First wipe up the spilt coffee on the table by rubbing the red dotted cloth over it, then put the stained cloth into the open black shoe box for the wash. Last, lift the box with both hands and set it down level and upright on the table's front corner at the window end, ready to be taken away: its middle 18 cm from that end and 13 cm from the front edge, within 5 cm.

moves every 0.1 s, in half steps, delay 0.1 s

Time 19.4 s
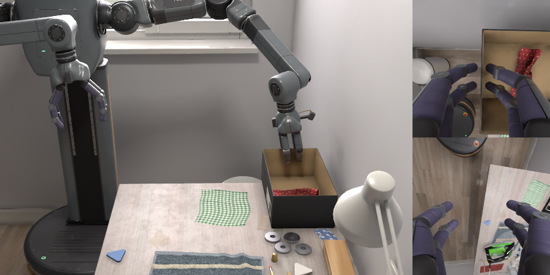C526 R409659614515598492598486517109t522433676i522561676m478561676r478439676e292605642 L576713656518598501501500400014t522517676i522484676m478482676r478518676e513594732

R553530501492488487500t500509500i500489500m500489500r500511500 Lt500495500i500506500m500505500r500495500
R553530501492488487500t500509500i500489500m500489500r500511500 Lt500495500i500506500m500505500r500495500
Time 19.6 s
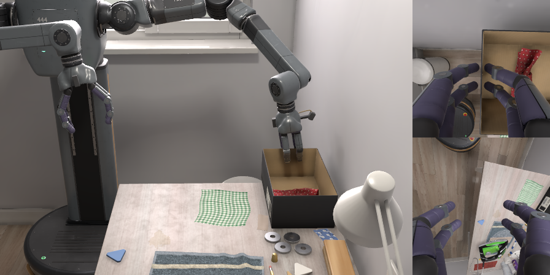C526 R415662614520597490596482521097t522438676i522554676m478554676r478446676e294607641 L576713656518598500501500400008t522514676i522487676m478485676r478515676e513594732

R553530501492488487500t500509500i500488500m500488500r500512500 Lt500495500i500506500m500505500r500495500
R553530501492488487500t500509500i500488500m500488500r500512500 Lt500495500m500505500r500495500
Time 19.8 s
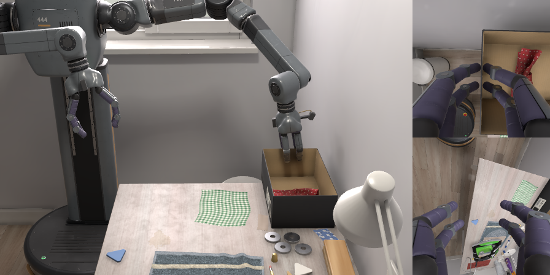C526 R421665614525596488594478526085t522444676i522548676m478548676r478452676e297610641 L576713656518598500501500400002t522511676i522490677m478488676r478513676e513594732

R552530503492490487500t500509500i500488500m500488500r500512500 Lt500500499i500501499m500505500r500495500
R552528503490490486500t500511500i500489500m500489500r500511500e520520499 Lt500498499i500504498m500501499r500498499
